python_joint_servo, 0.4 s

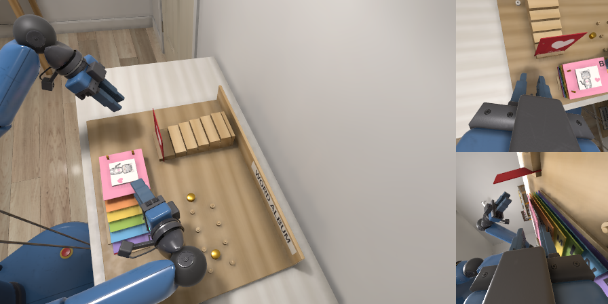R joints -5 8 86 79 -101 5, 425 32 75, -27 94 -20, 0 -20 -98, 32. L joints 27 -9 141 26 -105 -34, 415 283 124, 54 -20 -82, -34 -94 0, 24. Torso joints 622. Base. Camera 444 -284 692, 30 49 -82, 93 -34 14
right.servo_j([-0.089, 0.141, 1.503, 1.385, -1.769, 0.096])
right.gripper.move(0.032)
left.servo_j([0.477, -0.158, 2.459, 0.455, -1.828, -0.601])
left.gripper.move(0.024)
torso.move(0.622)
base.move(0.000, 0.000, 0.000)

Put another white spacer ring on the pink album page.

right.servo_j([0.007, 0.097, 1.735, 1.231, -1.926, 0.141])
right.gripper.move(0.025)
left.servo_j([0.478, -0.158, 2.460, 0.456, -1.829, -0.601])
